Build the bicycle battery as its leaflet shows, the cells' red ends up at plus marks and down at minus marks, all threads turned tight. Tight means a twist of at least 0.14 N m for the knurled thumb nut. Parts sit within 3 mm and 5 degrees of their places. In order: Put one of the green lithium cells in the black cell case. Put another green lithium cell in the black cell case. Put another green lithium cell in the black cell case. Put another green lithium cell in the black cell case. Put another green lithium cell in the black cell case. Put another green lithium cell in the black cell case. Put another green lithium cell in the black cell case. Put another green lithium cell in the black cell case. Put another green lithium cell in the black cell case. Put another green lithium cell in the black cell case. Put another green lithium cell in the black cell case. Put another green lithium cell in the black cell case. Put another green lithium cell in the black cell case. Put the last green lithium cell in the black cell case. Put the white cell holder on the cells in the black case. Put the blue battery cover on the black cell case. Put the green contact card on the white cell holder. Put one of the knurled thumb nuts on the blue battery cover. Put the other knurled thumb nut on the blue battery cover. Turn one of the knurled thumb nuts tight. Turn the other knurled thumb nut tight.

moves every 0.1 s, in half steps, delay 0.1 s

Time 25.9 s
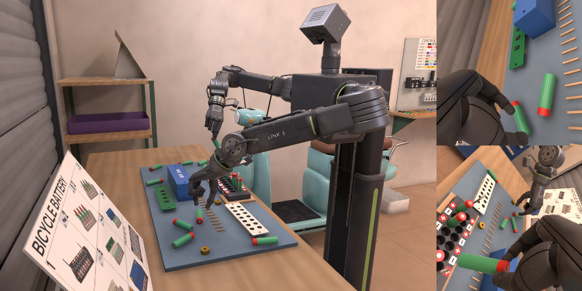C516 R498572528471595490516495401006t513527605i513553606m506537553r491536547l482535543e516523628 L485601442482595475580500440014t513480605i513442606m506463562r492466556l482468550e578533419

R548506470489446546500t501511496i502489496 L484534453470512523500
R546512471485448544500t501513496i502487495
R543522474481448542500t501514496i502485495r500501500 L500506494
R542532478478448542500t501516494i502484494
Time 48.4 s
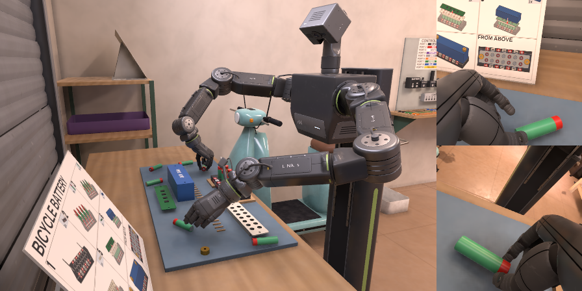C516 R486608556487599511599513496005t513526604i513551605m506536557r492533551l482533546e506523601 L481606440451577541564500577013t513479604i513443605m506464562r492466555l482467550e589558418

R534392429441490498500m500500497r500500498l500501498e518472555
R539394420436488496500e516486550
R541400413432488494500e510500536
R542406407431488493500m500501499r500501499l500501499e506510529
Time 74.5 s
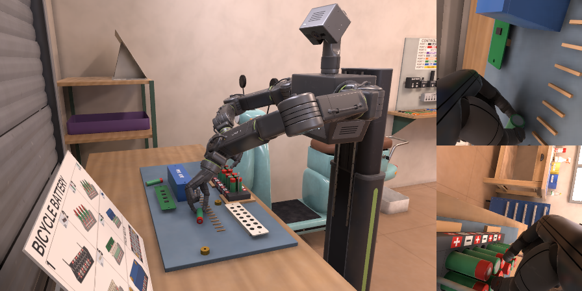C516 R509596523459567438584501446013t512521604i513556606m506538553r491536547l482535543e522557633 L485611468514589457599487505005t512474604i513449605m506463557r492466551l482467546e552537439

R499446517510526494500m500499503r500500501l500499502e499464514 L534424550565506505500t502487496i502514495m500500497r500500498e556474437
R492440533514542488500m500499506r500498505l500499503 L539424561572508505500t502485495i503515495r500500498l500499498e563486439
R486444548517554483500m500499506r500499503l500499502 L540428566574508503500t502483494i503517494m500500498r500499498e563496444
R481456561519560479500r500499505l501499504 L541434567575508502500m500499498
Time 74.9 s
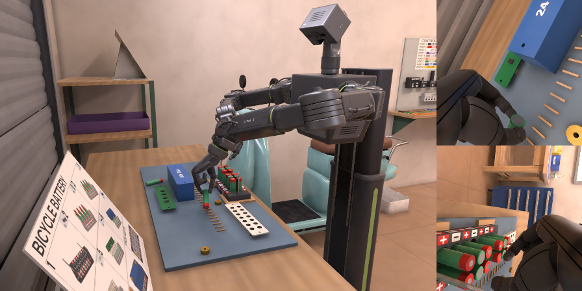C516 R507587528451573453571501429013t512522604i513557606m506537558r491535550l482534546e523550637 L491598479510599495599490495005t513474604i514449605m506463554r492466549l482466544e563533429

R479464568518562477500m500499503r500499504 L540438569575508502500t502483494i502517493l500499499
R476468570515564474500m500500502r500499504l501500503 L541440570575508499500r499499499
R474474572512564474500m500500502r500500502 L540444569575508499500
R473476573511564473500r500500501l500500501 L541448570576508496500
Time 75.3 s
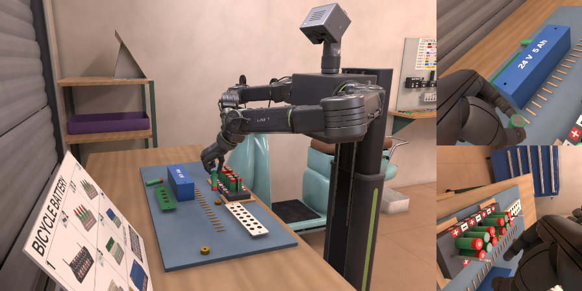C516 R502582541450584479539501408012t512522604i513557606m506536561r492534555l482533549e528545644 L497588492510592537599494487006t513474604i513449605m506462553r491465548l482465543e572537422

R474480572508560475500 L540452569576510494500
R483486551504542481500 L537458568576510494500
L534468563573508493500
L526494546562506492500
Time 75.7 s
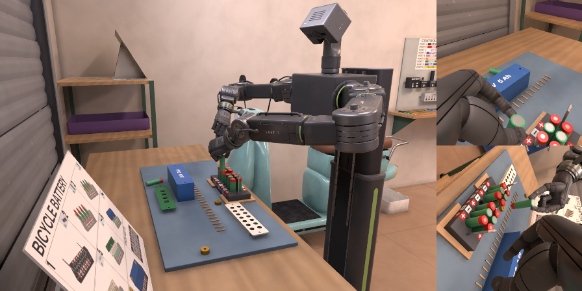C516 R499580552458590495513500401012t512522604i513557606m506536562r492534555l482533550e532542648 L504580505516567572598498480006t513474604i513449605m506462553r491465548l482465543e577545420

L517518530547504494500
L510522515
L505514506513500500500t502485495i503514495r500499499
L503502503504500499500t501491497i501509497
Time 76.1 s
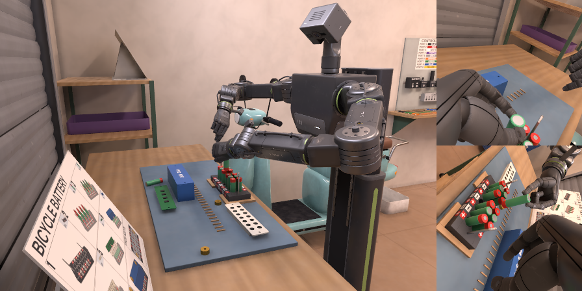C516 R499580552458591495512501401012t512522604i513557606m506536562r492534555l482533550e532542648 L506582509519551584598500478006t513474604i513449605m506462553r491465547l482465543e579555421

Lt501493498i501507498
Lt501492498
L503500500
L503508497498500501500
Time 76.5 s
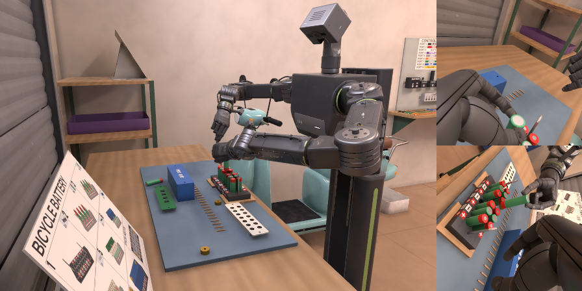C516 R499580552458591495512501401012t512522604i513557606m506536562r492534555l482533550e532542648 L506582509519550584597500478007t513475604i513449605m506462553r491464547l482465543e579555421

L503518497497500500500e496498501
L502532499
L503544500497500500500
L503552500
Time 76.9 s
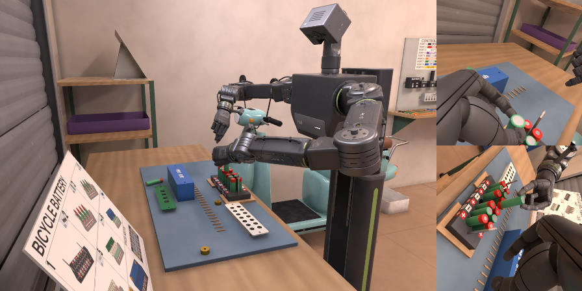C516 R499580552458591495512501401012t512522604i513557606m506536562r492534555l482533550e532542648 L506587509520551584597499478007t513475604i513449605m506462553r491464547l482465543e578556422

L503552500
L503542500
L502530499t501494498i501506498r500500501
L503522500t500498500i500502500r500500501
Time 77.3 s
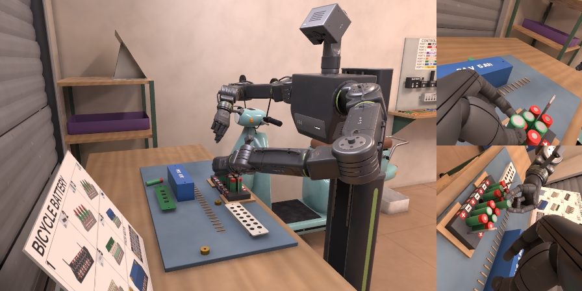C516 R499580552458591495512501401012t512522604i513557606m506536562r492534555l482533550e532542648 L506595509519552583597499478007t513475604i513449605m506462553r491464547l482465543e579561423

L503518500t500501500i500499500r500500499
L503512500t500501500i500499500r500500499
L502504499498500501500t500502500i500498500
Lt501502500i500498500
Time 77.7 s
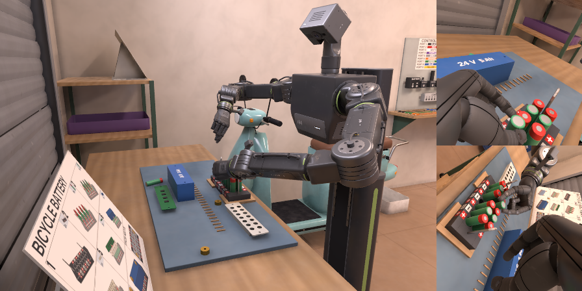C516 R499580552458591495512501401012t512522604i513557606m506536562r492534555l482533550e532542648 L506598509519552583597499478009t512477604i513447606m506462553r491464547l482465543e579563424

L500498500500500500500i500496500m500500502r500500501l500500501
L501496502t500501500m500502504r500501503l500501503
L503488497500500500500m500501506r500503504l501502504
L510470484491500502500m500500505r500501505l501501504
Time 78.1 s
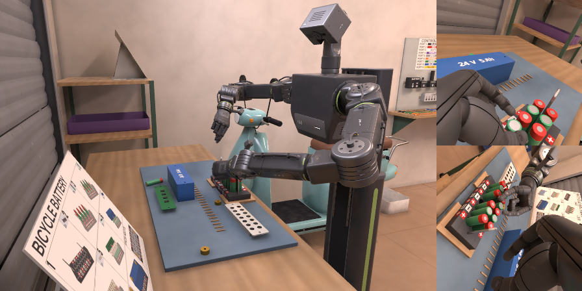C516 R499580552458591495512501401012t512522604i513557606m506536562r492534555l482533550e532542648 L506597509519552583597499478012t513478604i513443606m506464557r492466550l482467546e579562423

L516450463478498505500m500500504l500500503
L530442430465498508500r500499503l500500503
L541442403457496511500m499500502r500500502e559406455
L550450382451496510500
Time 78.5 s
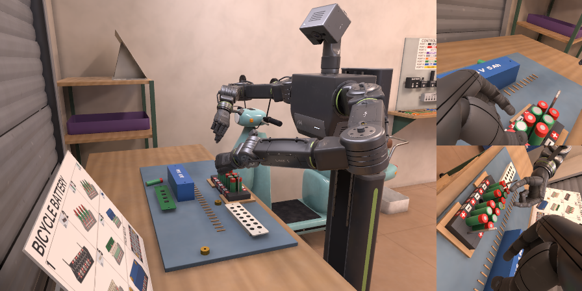C516 R499580552458591495512501401012t512522604i513557606m506536562r492534555l482533550e532542648 L510589499516566573598500479012t513478604i513443606m506464561r492466554l482467549e585550417

L552454375448496510500r500500501
L553462374448498510500m500500501r500500501
L550466382452498509500
L537478417465498506500
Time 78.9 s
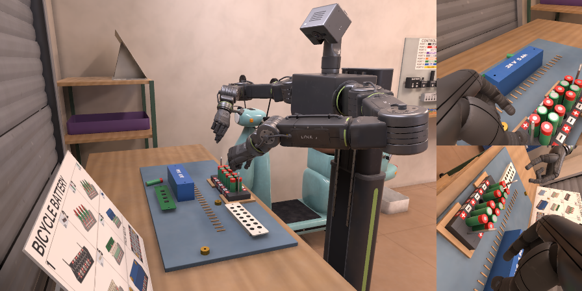C516 R499580552458591495512501401012t512522604i513557606m506536562r492534555l482533550e532542648 L518583476509586551598500482012t513479604i513443606m505464562r492466555l482467550e602540412

hold
hold
hold
L500498500
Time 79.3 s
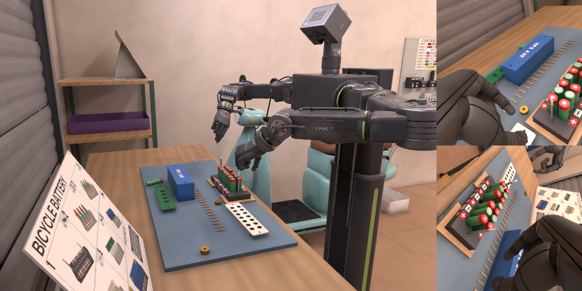C516 R499580551458591495512501401012t512522604i513557606m506536562r492534555l482533550e532542648 L520582471508590544599500483012t513479604i513443606m505464562r492466555l482467550e606539411

hold
R500498500500504500500t500499500i499501500 L503498500
R488492495500524494500
R474488488500548487500i500501500
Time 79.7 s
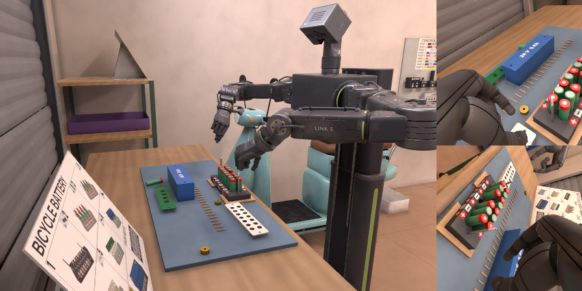C516 R498579551458591497509501400013t512521604i512557606m506536562r492534555l482533550e532542647 L520581471508590544598500483012t513479604i513443606m505464562r492466555l482467550e606539411

R459490480499564483500
R449496477496570483500
R442502475494572484500e449506443
R441506477494574484500
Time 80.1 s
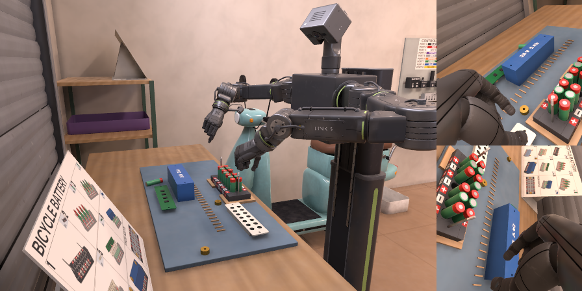C516 R490579548471595510469501405014t512521604i513558606m506536562r492534555l482533550e524544639 L520582471508590544598500483012t513479604i513443606m505464562r492466555l482467550e606539411

R438510476491574484500
R438514476490572485500e458504441
R437516475487572488500e462488446
R437518478485572489500e462468440
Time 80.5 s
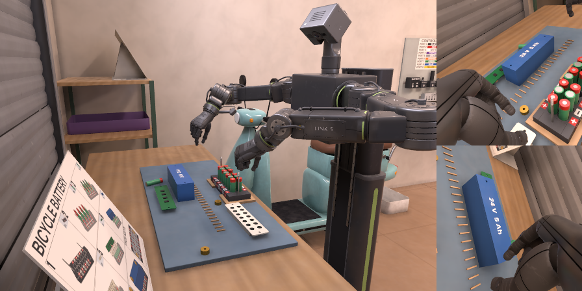C516 R480581544486598514432501427014t512521604i513558606m506536562r492534555l482533550e516544629 L520582471508590544598500483012t513479604i513443606m505464562r492466555l482467550e606539411

R437520478484572490500e466462445
R435520479484572493500e467456439
R437520478482572494500e469454435 Le497502500
R437522478482574497500e472456430
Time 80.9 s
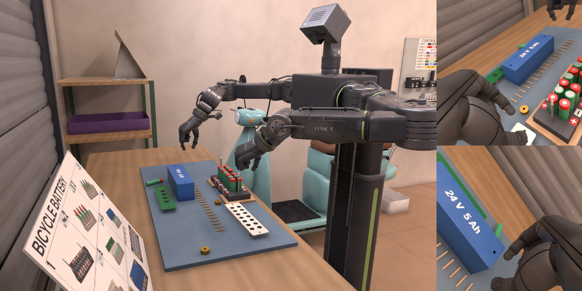C516 R469585539498600508407501463014t512521604i513558606m506536562r492534555l482533550e510537619 L520582471508590544598500483012t513479604i513443606m505464562r492466555l482467550e606539411

R438524479482574497500e476454428
R438526482482572500500e478458422
R438526482481572503500e482462416
R439528481480572504500e485474414
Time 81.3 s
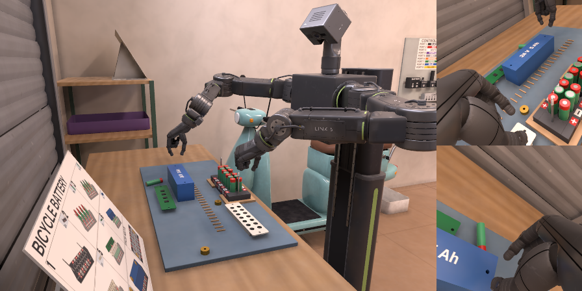C516 R458590535500600497400501506014t512521604i513558606m506536562r492534555l482533550e506529606 L520582470508590544598500483012t513479604i513443606m505464562r492466555l482467550e606539411

R441530479481572506500e488486408
R442530481481572508500e489504407
R445534481483574511500e494512400
R449538483485574513500e499526399
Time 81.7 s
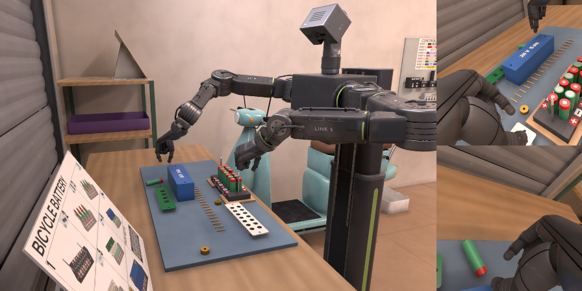C516 R447595531493599487412501548014t512521604i513558606m506536562r492534555l482533550e505529590 L520582470508590544598500483012t513479604i513443606m505464562r492466555l482467550e606539411

R457544484486570514500
R466546487488564513500
R479536494491544511500
hold
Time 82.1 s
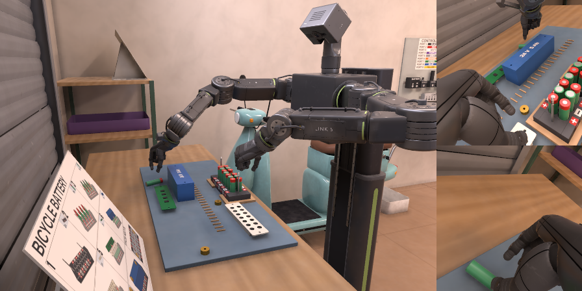C516 R440603528481597484436500577014t512521604i513558606m506536562r492534555l482533550e505536575 L520582470508590544598500483012t513479604i513443606m505464562r492466555l482467550e606539411

hold
hold
hold
hold
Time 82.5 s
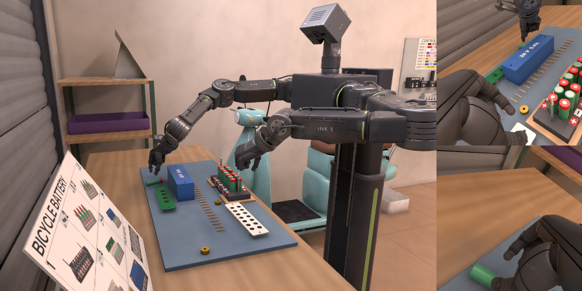C516 R439604528479597484439500579014t512521604i513558606m506536562r492534555l482533550e506537575 L520582470508590544598500483012t513479604i513443606m505464562r492466555l482467550e606539411

hold
hold
R502500506
hold
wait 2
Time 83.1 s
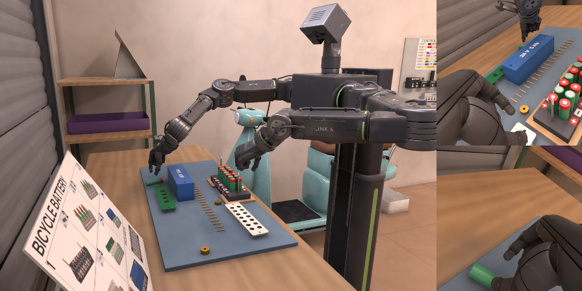C516 R439604528479597484438500579014t512521604i513558606m506536562r492534555l482533550e505537575 L520582470508590544598500483012t513479604i513443606m505464562r492466555l482467550e606539411

hold
R501512502
R501526502
R501536502
R503536503
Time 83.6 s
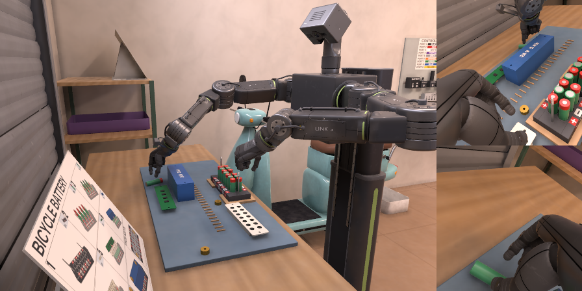C516 R439607528479597484439500579014t512521604i513558606m506536562r492534555l482533550e506539574 L520582470508590544598500483012t513479604i513443606m505464562r492466555l482467550e606539411

R503530503
R503522503
R503518503500500500500
R503516503t500503500i500496500
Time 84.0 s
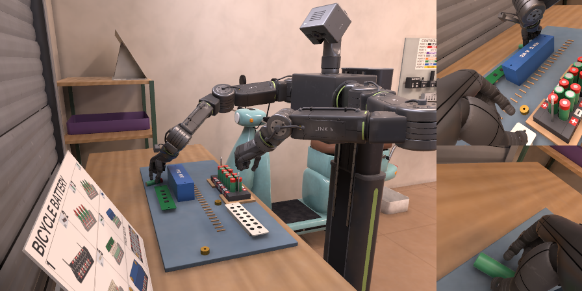C516 R439612528479597484438500579014t512521604i513558606m506536562r492534555l482533550e506543573 L520582470508590544598500483012t513479604i513443606m505464562r492466555l482467550e606539411

Rt500505500i500493500
R501504502498500501500t500505500i500493500
R503500503t500504500i500493500
R503500503500500500500i501495498
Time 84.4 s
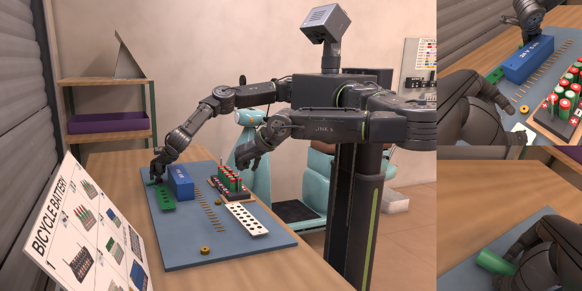C516 R439614528479596484438500579007t512524605i513552606m506536562r492534555l482533550e506543573 L520582470508590544598500483012t513479604i513443606m505464562r492466555l482467550e606539411

Rt501509497i502489496m500500499r500500499l500500499
R501500502500500500500t502516494i503484493m500500497r500500497l500500498
Rt502519493i503483493l501500498
R503494503500498500500i503483493m500500497l501500498
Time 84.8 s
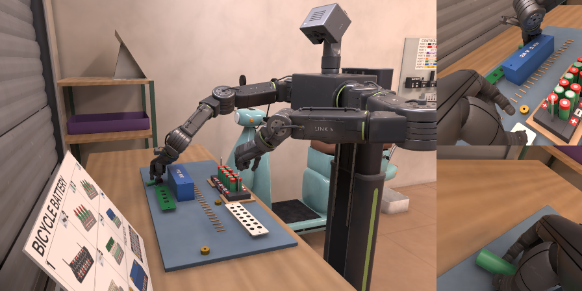C516 R439614528479597484438500579006t512525604i513550605m506536559r492534553l482533548e506544573 L520582470508590544598500483012t513479604i513443606m505464562r492466555l482467550e606539411

R502476509500492500500m500500497r500500498l501501498e496476514
R500458516500482500500r500500498l500500498
R500454534500464500500m500500497r500500498l500500498
R500464552500446500500
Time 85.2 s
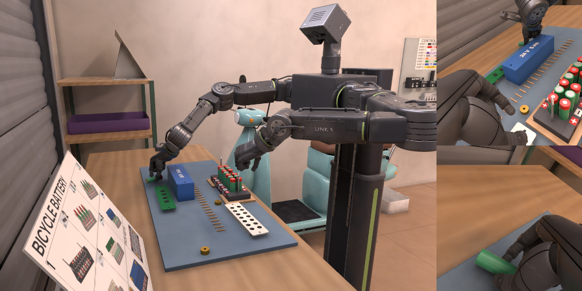C516 R439609530481597482431499572006t512525604i514550605m506536556r492534551l482533546e505538578 L520582470508590544598500483012t513479604i513443606m505464562r492466555l482467550e606539411

R500478568500434500500m500500498r500500498l500500498
R501488575499428498500
R501494578499428498500t503518494m500501498r500501498l500501499e514480619
R501498578499428498500e519484607
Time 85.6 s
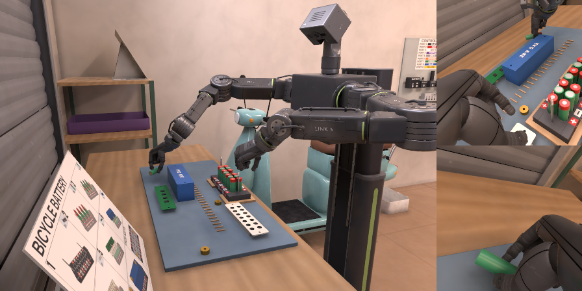C516 R439606542490597476408500539006t512525604i514550605m506537554r492534549l482533544e505533600 L520582471508590544598500483012t513479604i513443606m505464562r492466555l482467550e606539411

R501500578500428500500e524498600
R501504578500428500500e528516595
R499506579499428498500
R498508578499428498500r500501499l500501499
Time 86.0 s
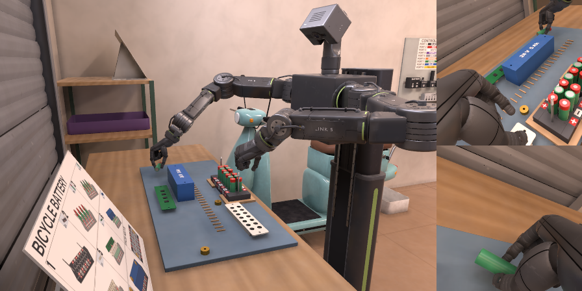C516 R439607555502597475400501496006t513525604i514550605m506537553r492535548l482534544e510533617 L520581471508590544598500483012t513479604i513443606m505464562r492466555l482467550e606539411

R497512574498428501500
R496514566498430501500
R497524552497442503500
R500532534497456503500
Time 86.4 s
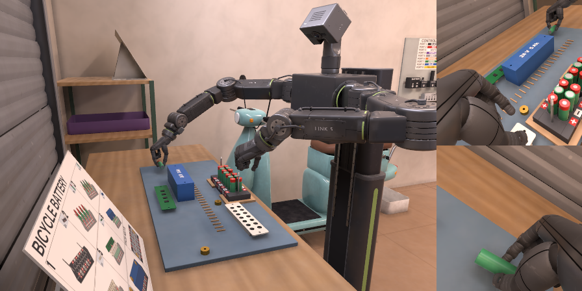C516 R439610566512597477410501457006t513525604i514550605m506537553r492535547l482535543e513541624 L520582471508590544598500483012t513479604i513443606m505464562r492466555l482467550e606539411

R503526519
R502514506
R503502503500496500500
hold
